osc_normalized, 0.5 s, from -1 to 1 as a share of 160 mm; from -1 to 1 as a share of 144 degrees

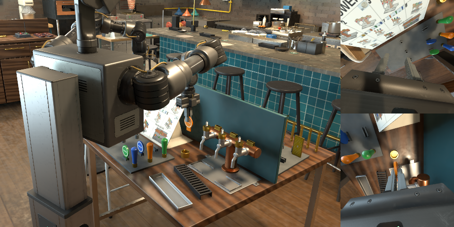R 582 -72 208, 5 -4 -100, 96 -29 6, 5. L 610 261 313, 0 0 -100, -86 -51 0, 44. Base. Camera -696 -880 817, 76 54 -36, 59 -81 2

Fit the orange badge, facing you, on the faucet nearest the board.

[0.235, -0.637, 0.391, -0.010, -0.009, -0.001, 1.00, 0.000, -0.002, 0.000, 0.000, 0.000, 0.000, 0.20, 0.000, 0.000, 0.000]
